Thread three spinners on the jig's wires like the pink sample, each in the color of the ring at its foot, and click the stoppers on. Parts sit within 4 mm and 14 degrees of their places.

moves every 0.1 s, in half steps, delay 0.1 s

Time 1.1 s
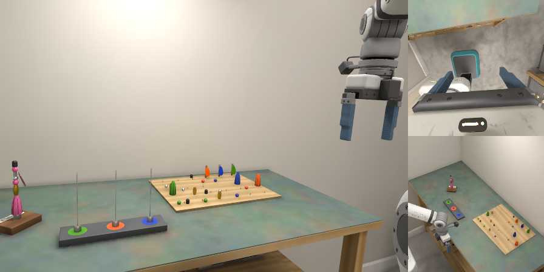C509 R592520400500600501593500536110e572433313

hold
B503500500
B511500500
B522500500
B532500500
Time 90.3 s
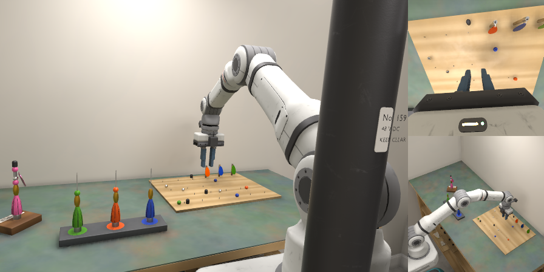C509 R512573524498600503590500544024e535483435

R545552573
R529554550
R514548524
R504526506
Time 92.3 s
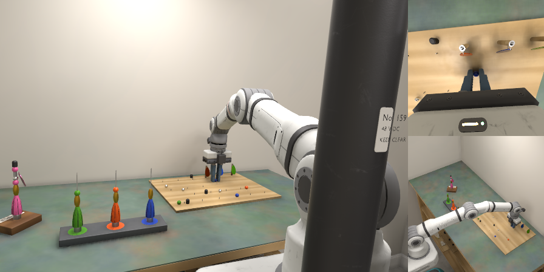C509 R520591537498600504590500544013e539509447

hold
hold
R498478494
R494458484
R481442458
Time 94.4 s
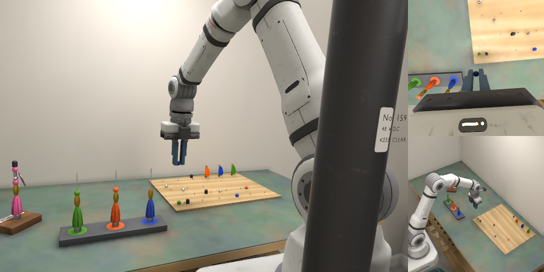C509 R486556463498600505590500544012e529447395

R457464405
R457466407
R459474413
R469494436
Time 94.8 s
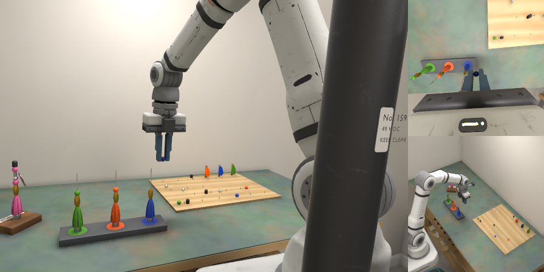C509 R476548443498600505590500544012e530441381

R481512462
R492514484
hold
hold
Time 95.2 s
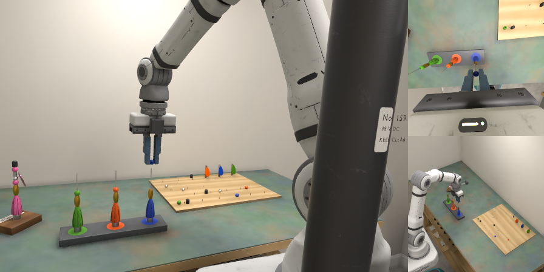C509 R471549434498600504590500544012e530440377

hold
R500506502
R500512500
R500516500
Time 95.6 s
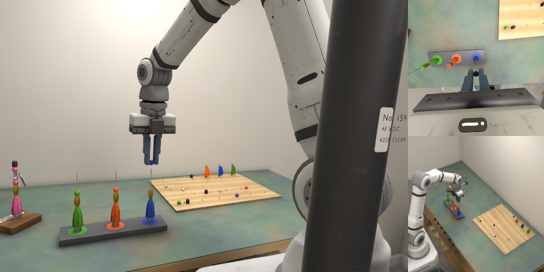C509 R471549434498600504590500544012e529440377

R500516500
R502520500
R500526500
R500538500
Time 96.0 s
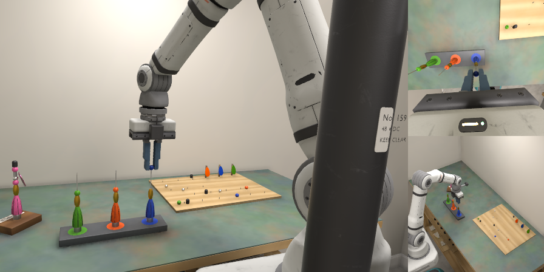C509 R471553433498600504590500544012e528441379

R500548500
R500544500
R500534498
R500520498
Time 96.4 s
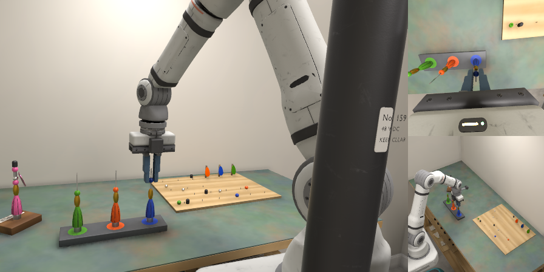C509 R471562434498600504590500544012e524444382

R500512500
hold
hold
hold
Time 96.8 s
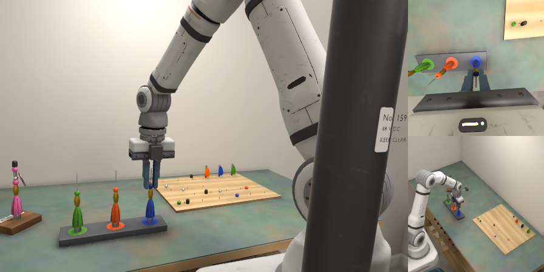C509 R471565434498600504590500544012e523445384

R502500500500500500512
hold
hold
hold
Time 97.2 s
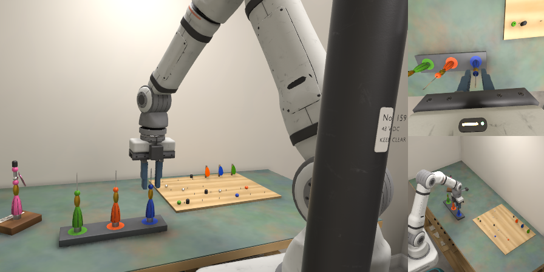C509 R471565434498600504590500544024e523445384

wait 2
R500476498
R500452498
R500422500
R498406506
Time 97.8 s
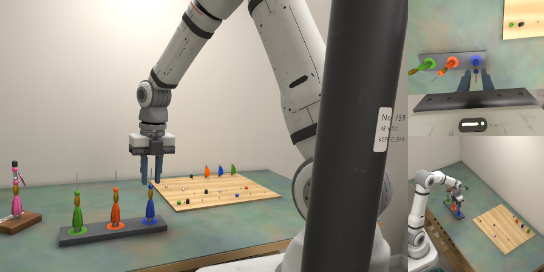C509 R472561433498600504590500544024e525443382

R498408524
R501428548500502498497
R501476576498500498500
R499520594
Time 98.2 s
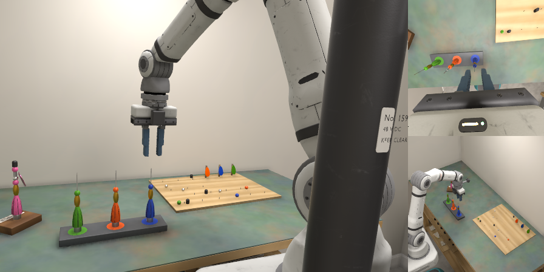C509 R471542438498600504590500544024e530440378

R499546602
R499552600500500500500
R501554596
R501556596500500500500
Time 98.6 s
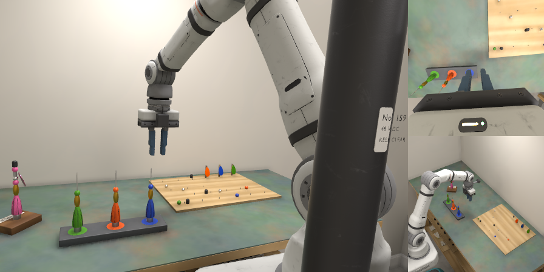C509 R472549459499600503590500544021e524448393

R499556598
R499556598500502500500
R499556598500500500500
R501556598500500500500
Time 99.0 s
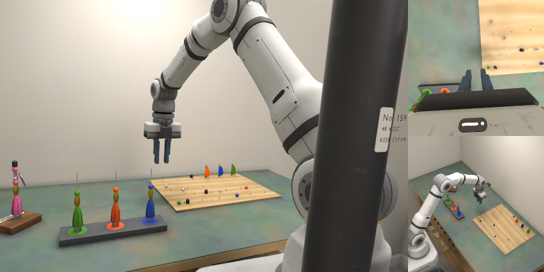C509 R472561479499600502590500544021e519461409

R499556596500500500500
R499558594500500500500
R499564586500500500500
R499570574
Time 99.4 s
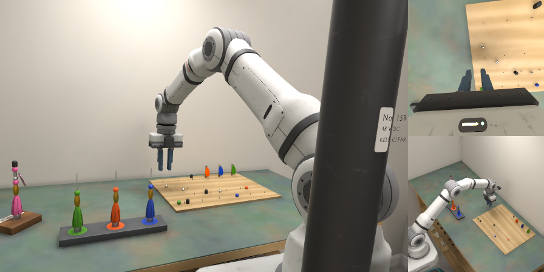C509 R472572500499600501590500544021e516479424

R499564548
R500550522
R500526506
hold
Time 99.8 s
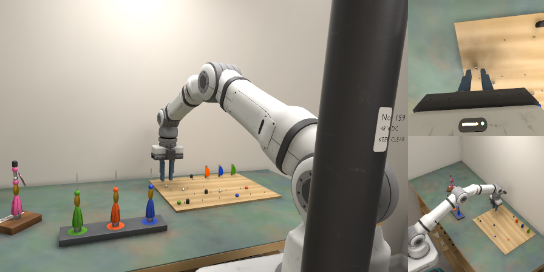C509 R473585511500600500590500544021e514495433

hold
hold
hold
R500510498
R500520498
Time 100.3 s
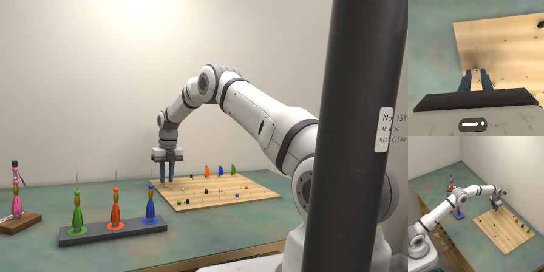C509 R473586511499600501590500544021e514496433

R500522498
R500518500
R500512500
R500508500
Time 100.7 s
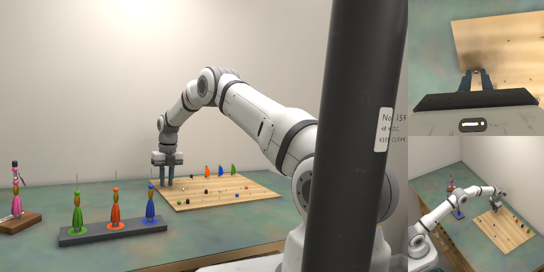C509 R473590511499600501590500544021e514497434

hold
hold
R500498500500500500479
hold
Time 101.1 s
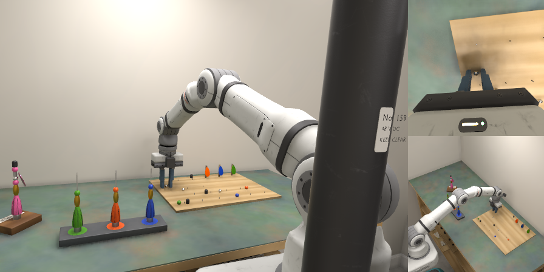C509 R473591511499600501590500544021e513498434

hold
hold
hold
hold
R498480494
